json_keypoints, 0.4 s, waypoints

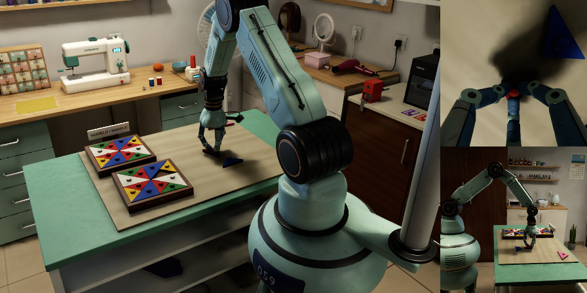R -192 -503 35, 0 0 -100, 99 11 0, 13, tips 0 -13 147, 13 8 147, -13 8 147. Base. Camera 592 374 672, -60 -65 -48, -73 68 -1
{"arm": {"points": [-191.5, -502.2, 154.8, -208.1, -504.4, 34.8, -175.2, -500.8, 34.8], "thumb": [0.0, -13.4, 146.7], "index": [13.1, 7.6, 146.6], "middle": [-13.1, 7.6, 146.5]}, "base": [0.0, 0.0, 0.000]}

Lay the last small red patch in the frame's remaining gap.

{"arm": {"points": [-190.3, -501.9, 167.5, -200.3, -503.4, 47.5, -180.4, -501.2, 47.5], "thumb": [0.0, -7.6, 145.3], "index": [7.3, 4.2, 144.2], "middle": [-7.1, 4.2, 144.1]}, "base": [0.0, 0.2, 0.000]}
